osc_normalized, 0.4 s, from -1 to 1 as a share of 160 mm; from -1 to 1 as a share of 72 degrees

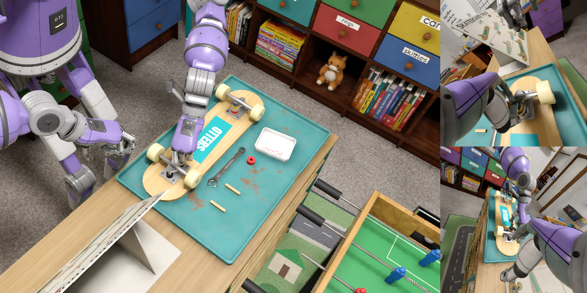R 332 -139 177, 0 0 -100, 50 87 0, 74, tips 15 2 124, 23 91 125, 6 91 125, -10 40 66. L 427 22 66, 0 0 -100, -38 92 1, 1, tips 18 -34 106, 19 -58 109, 7 -43 64, -10 -41 57. Base. Camera 827 -477 967, -30 53 -79, 80 59 9

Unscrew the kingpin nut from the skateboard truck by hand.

[0.000, 0.000, 0.000, 0.000, 0.000, 0.000, -0.55, 0.000, 0.000, 0.000, 0.000, 0.000, 0.000, 0.000, 0.000, 0.000, 0.000, 0.000, 0.000, -0.007, 0.006, 0.001, 0.001, -0.002, 0.618, 1.00, 0.000, 0.000, 0.000, 0.000, 0.000, 0.000, 0.000, -0.006, -0.003, 0.000, 0.000, 0.000, 0.000, 0.000, 0.000]
